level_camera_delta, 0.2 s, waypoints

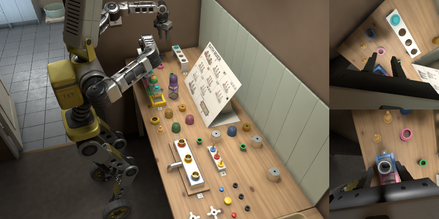R -135 946 1409, -9 94 33, 96 0 27, 62. L -26 873 1574, 4 100 5, 81 0 -58, 40. Base. Camera 1076, -2 69 72, 100 3 0

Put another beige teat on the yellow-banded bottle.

R508459459497498500484 L529521529515504489500
